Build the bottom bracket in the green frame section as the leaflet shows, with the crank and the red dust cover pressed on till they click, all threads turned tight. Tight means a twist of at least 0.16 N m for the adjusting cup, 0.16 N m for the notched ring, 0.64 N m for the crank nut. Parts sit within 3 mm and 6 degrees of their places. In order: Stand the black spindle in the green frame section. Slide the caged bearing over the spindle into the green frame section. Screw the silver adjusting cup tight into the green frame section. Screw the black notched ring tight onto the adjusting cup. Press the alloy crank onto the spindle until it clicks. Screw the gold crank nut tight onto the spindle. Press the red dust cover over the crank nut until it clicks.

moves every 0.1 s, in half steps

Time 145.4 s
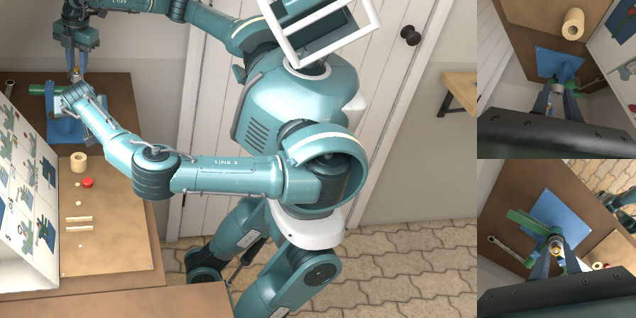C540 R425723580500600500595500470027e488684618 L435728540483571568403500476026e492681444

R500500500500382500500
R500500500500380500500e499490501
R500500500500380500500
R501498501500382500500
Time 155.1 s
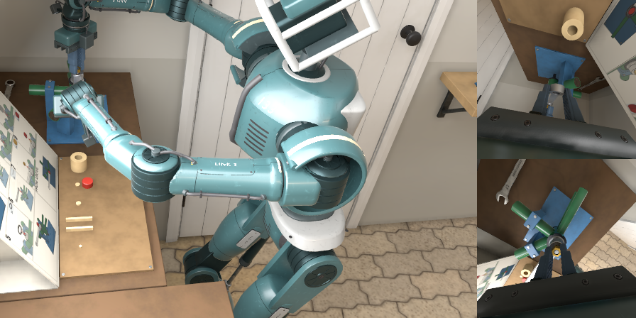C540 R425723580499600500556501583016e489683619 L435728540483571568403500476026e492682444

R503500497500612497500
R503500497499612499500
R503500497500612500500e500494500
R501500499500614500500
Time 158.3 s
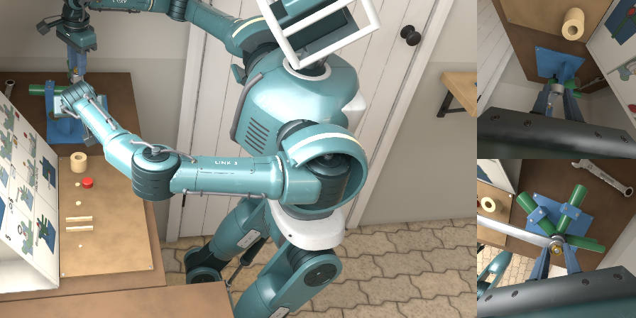C540 R425723580500600500419500559027e488683618 L435728540483571568403500476026e492682444

R500500500499386501500e499492501
R500500500499386501500
R500498500500388500473
R500500500500424500500
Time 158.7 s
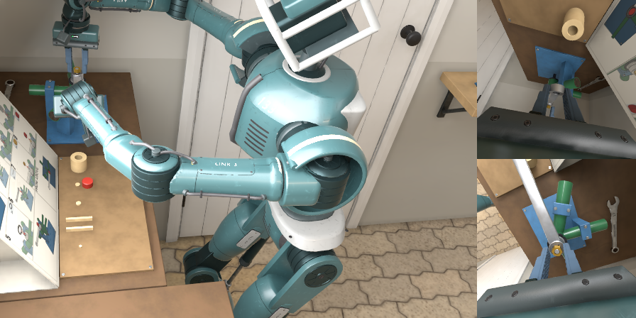C540 R425723580500600500402500481023e489682619 L435728540483571568403500476026e492682444

R500500500500468500500
hold
R501500501501502499500
R501500501500538500500
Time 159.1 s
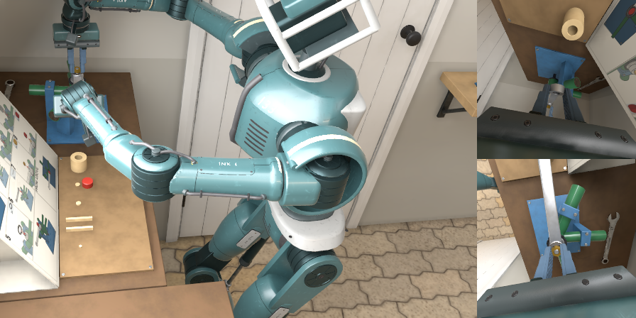C540 R425723580500600500406500467016e488682619 L435728540483571568403500476026e492682444

R501502501500582500500
R501502501500608500500
R501502501501616499500
R501502501501616499500
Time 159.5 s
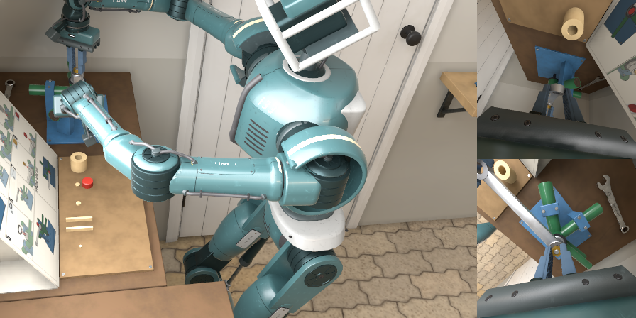C540 R425723580500600500406500535016e488683619 L435728540483571568403500476026e492682444

R501502501500616500500
R503502500500614500500e501496501
R503502500500614497500
R503502500499616499500
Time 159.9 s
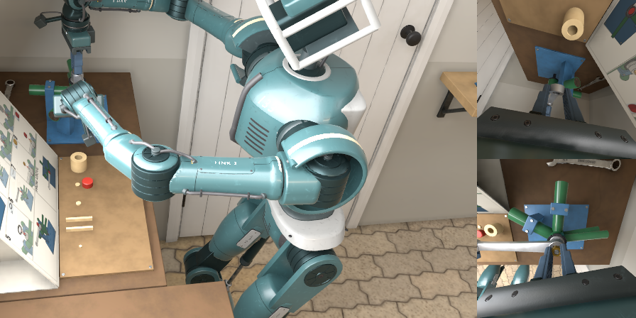C540 R425723580499600500464500593016e489682619 L435728540483571568403500476026e492682444

R503502500500614500500
R503502500500614497500
R503502500499614499500
R504502498500616500500
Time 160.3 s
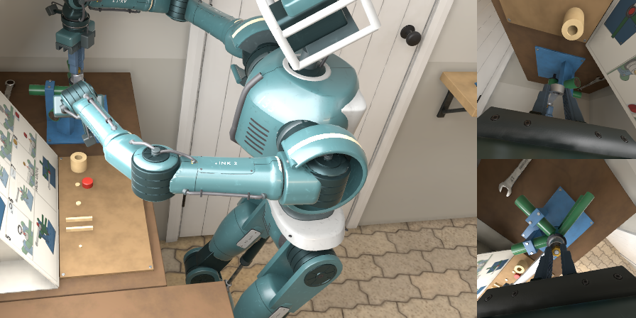C540 R425723580499600500544500590016e489683619 L435728540483571568403500476026e492682444

R504502498501616499500
R503502497499616499500
R503502497499616499500e501496501
R503502497499614499500
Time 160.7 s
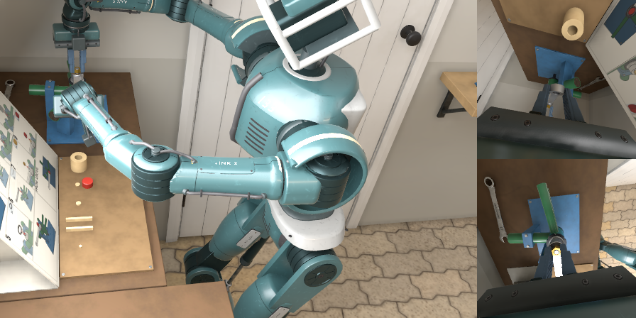C540 R425723580499600500596501526016e489683619 L435728540483571568403500476026e492682444

R501502499499614499500
R501502499499614499500
R501502499499612499500
R501502499499578499500
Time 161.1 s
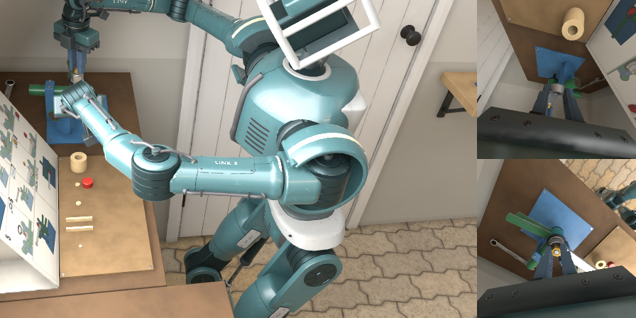C540 R425724580499600500584501446016e489684619 L435728540483571568403500476026e492682444

R500502497499532499500
hold
hold
R501502499499500499511
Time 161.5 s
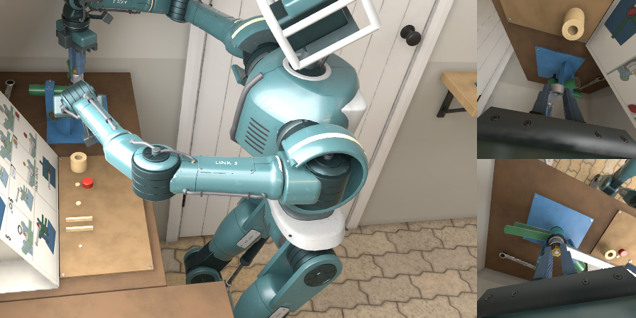C540 R425724580499600500576501435016e489684618 L435728540483571568403500475026e492682444

hold
hold
hold
R500498500500482500500
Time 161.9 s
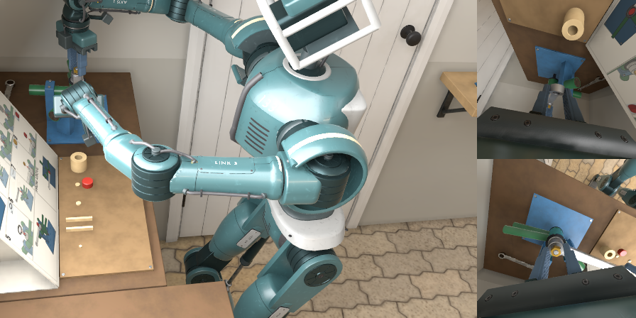C540 R426724580500600500576500435027e489684618 L435728540483571568403500476026e492682444

R500498500500440500500
R500500500500402500500
R500500500500388500500
R500500500500386500500
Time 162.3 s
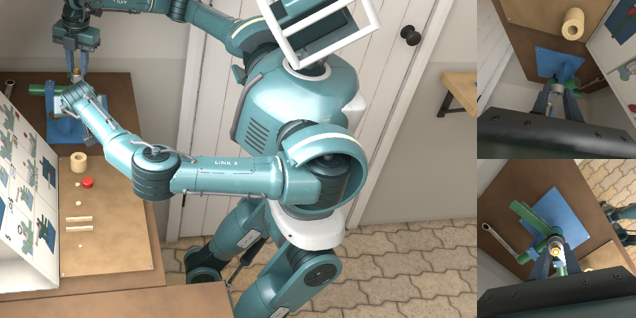C540 R426724580500600500599500489027e489684618 L435728540483571568403500476026e492682444

R500500500500386500500
R500500500500386500500
R500500500500386500500
R500500500500386500500
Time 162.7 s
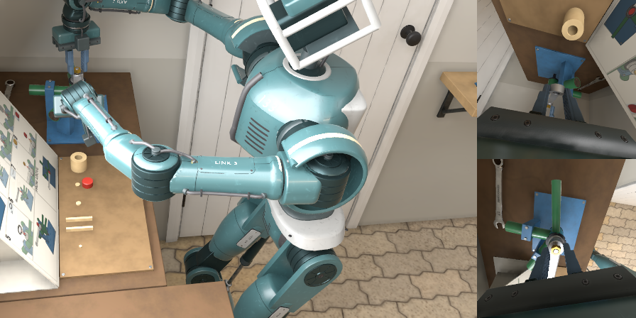C540 R426724580500600500575500567027e489684618 L435728540483571568403500476026e492682444

R500500500499386499500e503494503
R500500500499386499500
R499500501500386500500
R500500500500386500500
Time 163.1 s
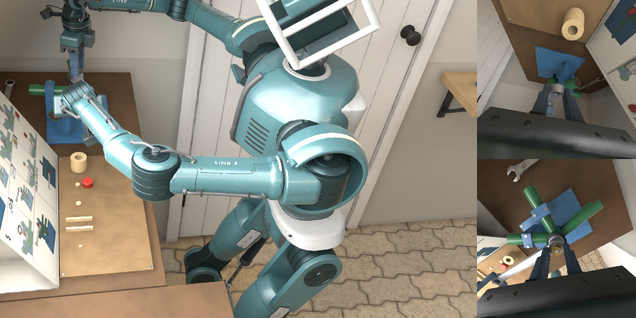C540 R425724580500600500500500600027e488683618 L435728540483571568403500476026e492682444

R500500500500386500500
R500500500499386499500
R500500500499386499500
R500500500497386500500
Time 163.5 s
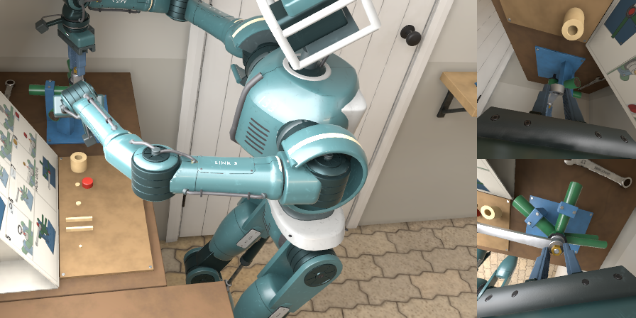C540 R425724580501600500426500567027e488683618 L435728540483571568403500476026e492682444

R500500500499386501500
R500500500500384500500e503494503
R500500500500386500500
R500500500500404500473
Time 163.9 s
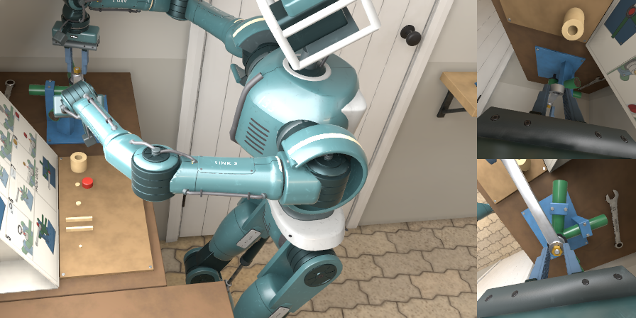C540 R425724580500600500401500490027e489682619 L435728540483571568403500476026e492682444

R500500500500446500500
hold
hold
hold
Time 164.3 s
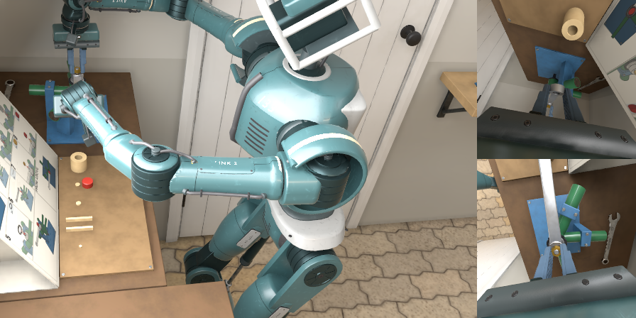C540 R425724580500600500406500467016e489682619 L435728540483571568403500476026e492682444

hold
R501500501500518500500
R501500501500560500500
R501500501500596500500
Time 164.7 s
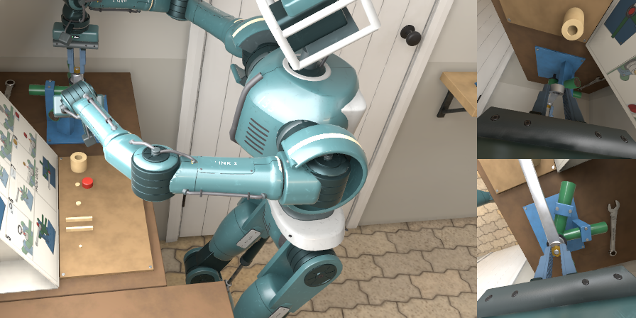C540 R425724580500600500400500494016e489682619 L435728540483571568403500476026e492682444

R501500501501612499500
R501500501501616499500
R501500501500616500500
R503500500500614500500e501498501
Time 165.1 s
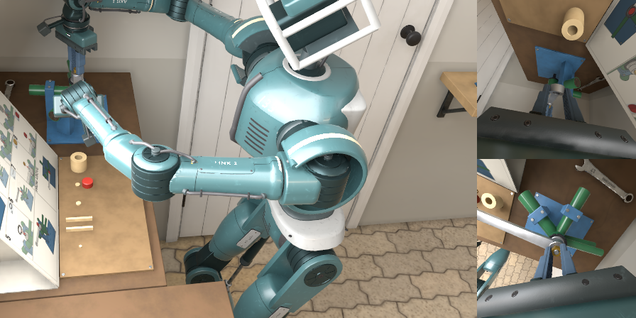C540 R425724580499600500429500571016e489683619 L435728540483571568403500476026e492682444

R503500500501614499500
R503500500500614497500
R503500500500614497500
R503500500500614497500
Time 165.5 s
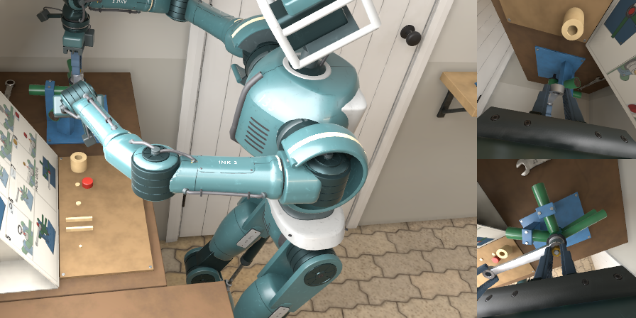C540 R425724580499600500505500600016e489683619 L435728540483571568403500476026e492681444

R503500500500614500500
R503500500500614500500e501498501
R503500500499616499500
R501500499500616497500
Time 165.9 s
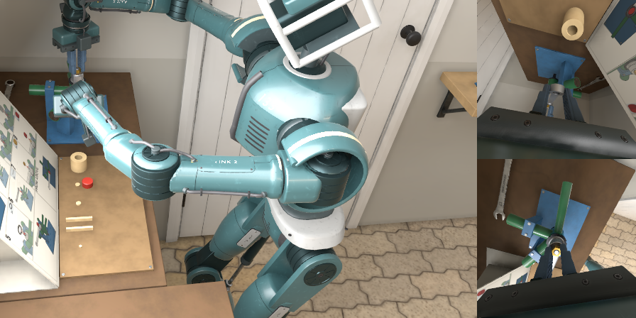C540 R425724580499600500577501563016e489683619 L435728540483571568403500476026e492681444

R501500499500614497500
R501500499500614500500
R501500499500614500500
R501500499500614500500e501498501
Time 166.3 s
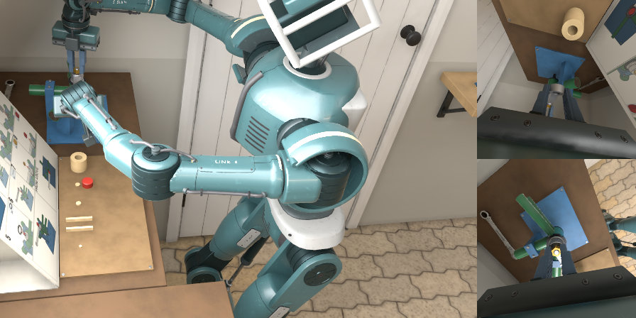C540 R425724580499600500599501485016e489684618 L435728540483571568403500476026e492681444

R501500499500614500500
R501500499499598499500
R501500499499556499500
hold
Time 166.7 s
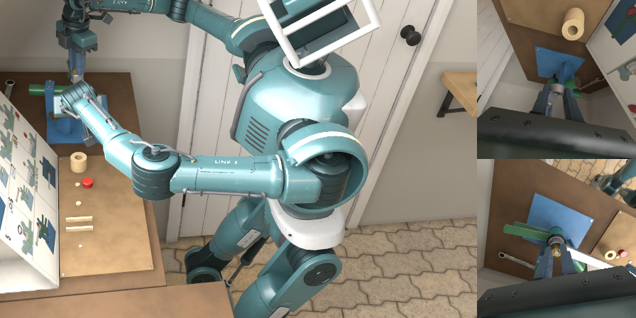C540 R425724580499600500576501435016e489684619 L435728540483571568403500476026e492681444

hold
R501500499499500499511
hold
hold
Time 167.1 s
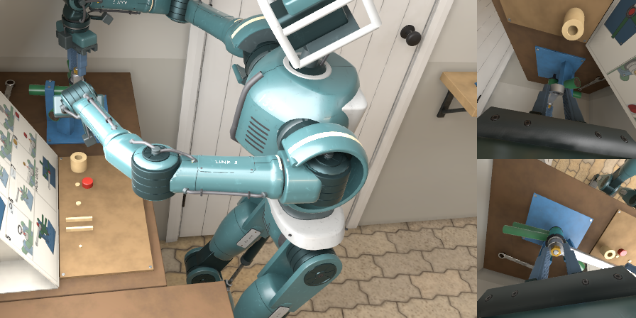C540 R426724580500600500576500435027e489684618 L435728540483571568403500476026e492681444

hold
R499500501500496500500
R500500500500462500500
R500500500500418500500
R500500500500392500500
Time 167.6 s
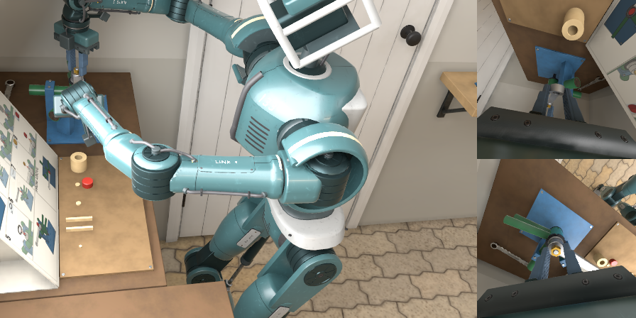C540 R425724580500600500591500459027e489684618 L435728540483571568403500476026e492681444

R500500500500386500500
R500500500500386500500
R500500500500386500500
R500500500500386500500
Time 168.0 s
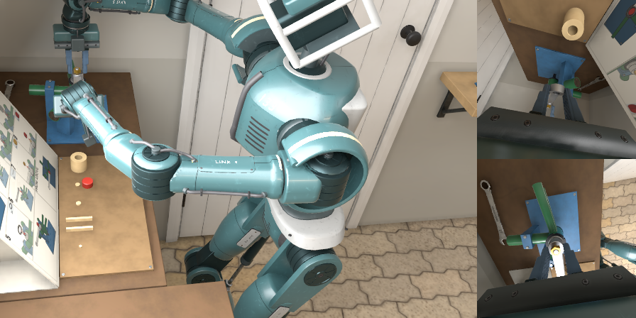C540 R425724580500600500591500541027e489684618 L435728540483571568403500476026e492681444

R500500500500386500500
R500500500500386500500e499490501
R500500500500386500500
R499498501500388500500
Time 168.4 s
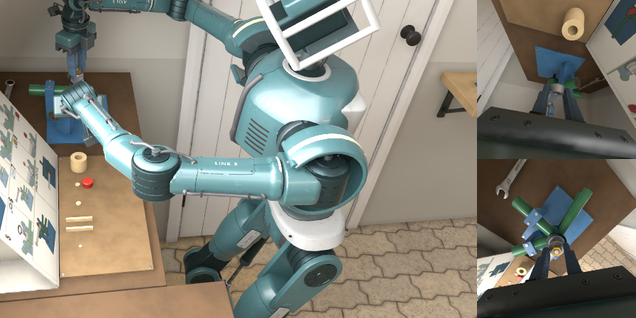C540 R425724580500600500531500595027e489683619 L435728540483571568403500476026e492682444

R500498500499388499500
R500500500499386499500
R500502500500386500500
R500500500499384501500
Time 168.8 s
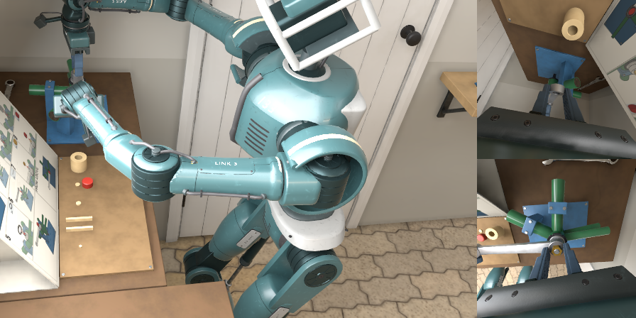C540 R425724580500600500451500587027e488683618 L435728540483571568403500476026e492682444

R500500500499384499500
R501500501500386500500
R500500500500386500500
R500500500500386500500
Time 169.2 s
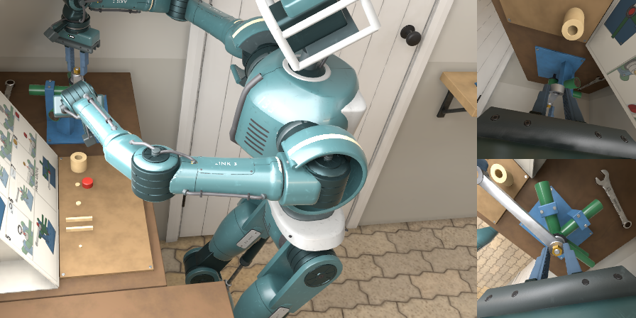C540 R425724580500600500402500521027e489683619 L435728540483571568403500476026e492682444

R500500500499388499473
R500500500499424499500e501492501
R500500500500468500500
hold
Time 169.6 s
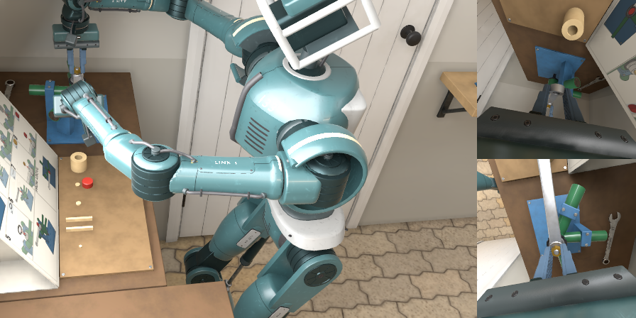C540 R425724580500600500406500466016e489682619 L435728540483571568403500476026e492681444

R501500501500504500500
R501500501500540500500
R501500501500586500500
R501500501500612500500
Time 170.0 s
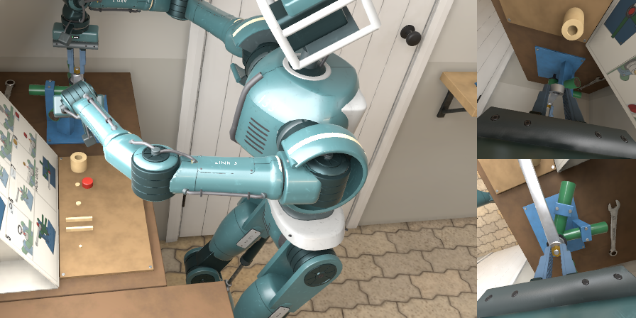C540 R425724580500600500400500495016e489682619 L435728540483571568403500476026e492682444

R501500501501618499500
R501500501501620499500
R503500500501620499500
R503500500501620499500
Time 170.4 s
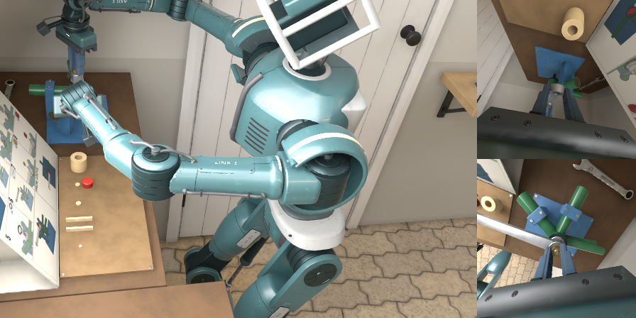C540 R425724580499600500432500573016e489683619 L435728540483571568403500476026e492682444

R503500500501618499500
R503500500501620499500
R503500500500618497500e500498500
R503500500500618497500
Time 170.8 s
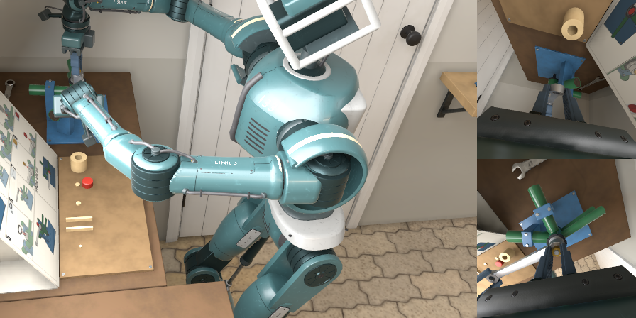C540 R425724580499600500512500599016e489683619 L435728540483571568403500476026e492682444

R503500500500618497500
R503500500500620500500
R501500499500620500500
R501500499499620499500
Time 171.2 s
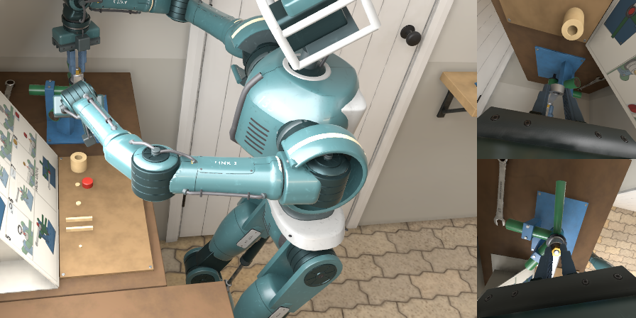C540 R425724580499600500584501555016e489684619 L435728540483571568403500476026e492682444

R501500499499616499500
R501500499501580499500
R501500499501534499500
hold
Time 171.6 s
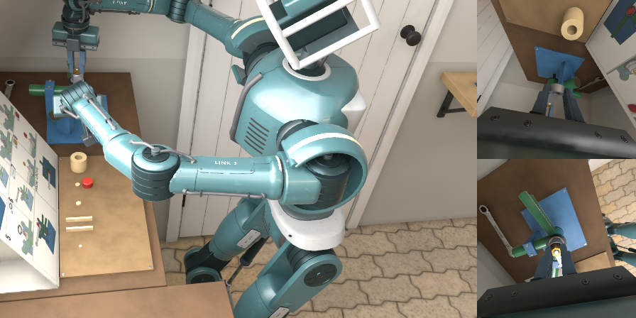C540 R425724580500600501600500502016e488684618 L435728540483571568403500476026e492682444

hold
R501500499499510499500
R501500499499516499500
hold
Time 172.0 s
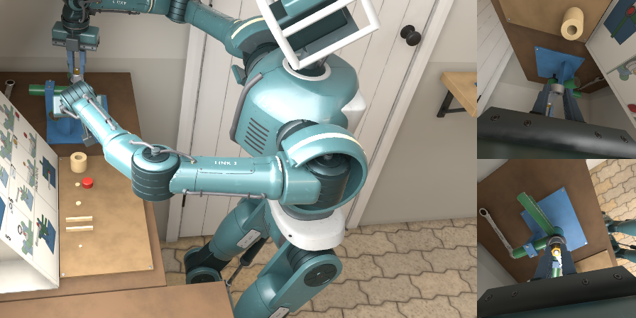C540 R425724580500600500600500498016e488684618 L435728540483571568403500476026e492682444

hold
R501500499500506500512 L503500500500500500529
hold
hold
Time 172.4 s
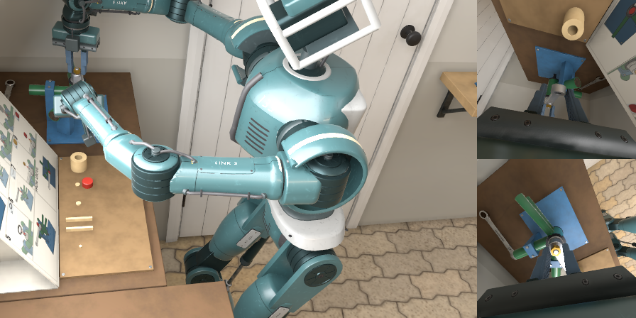C540 R426724580500600500600500495028e488684618 L435728540483571568403500476041e492682444

hold
hold
hold
R500496500500498500500 L500496497500502500500
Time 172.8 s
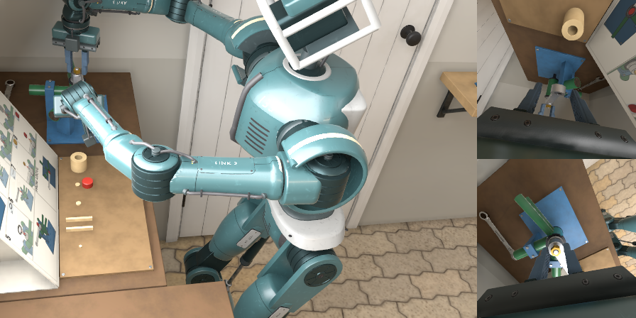C540 R426724580500600500600500494028e488684618 L435728540483571568403500476055e492682444

R500476500500490500500e496484499 L506482481496510499500
R500454494500478500500 L516466460491520497500
R509442470500466500500 L530452430486530498500
R518446440500456500510 L544446407482538499500
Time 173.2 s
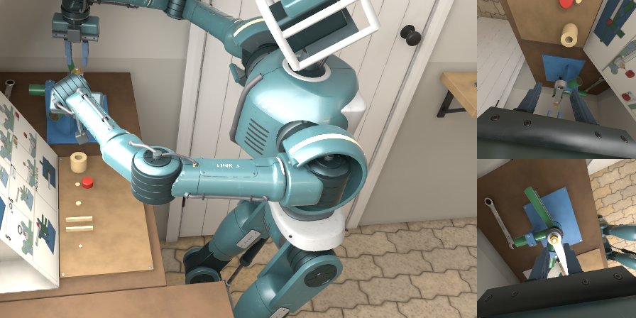C540 R427715576500600500599500513029e487681617 L440721529495576564400500492055e492679439

R528462409500452500500e474484473 L553448391479542499500e516458433
R535480387500452500500e466484466 L560456386477544501500e521458431
R537500379500452500500e466478457 L562460385479544502500e526458431
R537514376499452499500e463482449 L563464383479542505500
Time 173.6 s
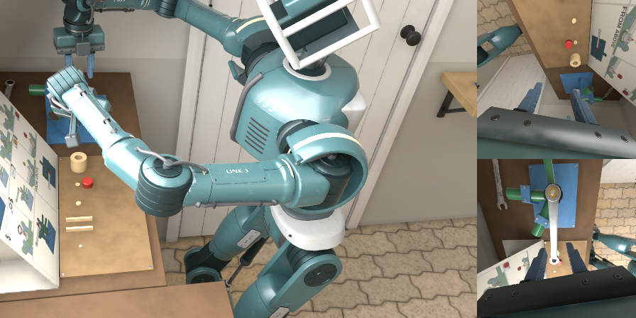C540 R434712552499600501588500547038e480677610 L452711505512585551403499523055e497670424

R537530379499454499500 L563466381478542506500
R536544383499454499500 L564468379479544508500
R533562391499452499500 L564472379479544508500
R531574400499452501500 L563472381480542509500
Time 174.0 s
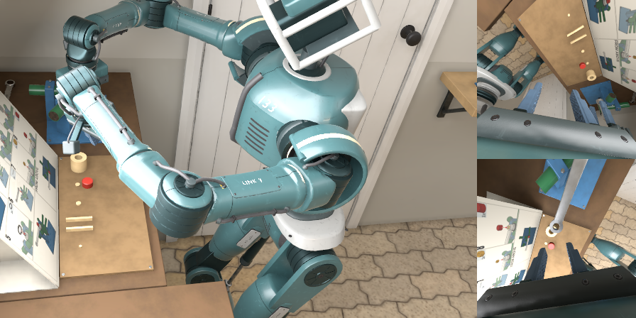C540 R441722528500600500566500575038e472679597 L466704480519592533415499552055e505664409

R528592414499452501500 L563472381482542510500e557474433
R522604430499454499500 L564474379482544513500
R514612450499462499500 L564476379482544513500
R509610467500472500500 L563476381483542515500
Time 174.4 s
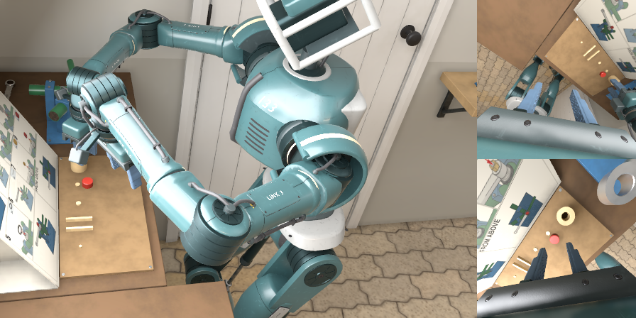C540 R445745514500600500540500592038e469689586 L479698454517597516435499576055e518661395

R507590484499484501500 L561478382485542516500
R503562494 L560478384486542517500
R500532500 L560478386489542517500e600506446
L556480394489542517500e600510454
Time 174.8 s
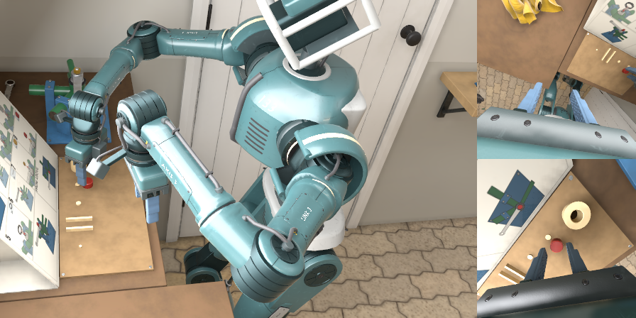C540 R446756512500600500536500593038e469696584 L492694430507600504461499592055e538662382

L543486417492534514500e582514468
L528492444495526511500e560512480
L513496471496514507500e531508491
Le507502498
